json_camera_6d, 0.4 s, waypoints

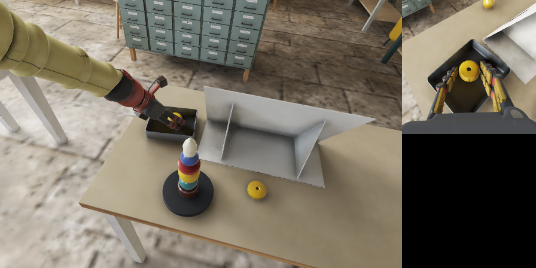R -100 -54 797, 41 25 88, 66 58 -47, 62. Camera 604, 6 -66 -74
{"arm": {"position": [-0.100, -0.054, 0.797], "rotation": [0.628, -0.775, -0.073, 0.664, 0.582, -0.469], "gripper": 0.062}}

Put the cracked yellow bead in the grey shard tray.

{"arm": {"position": [-0.099, -0.056, 0.794], "rotation": [0.628, -0.775, -0.073, 0.664, 0.582, -0.470], "gripper": 0.069}}
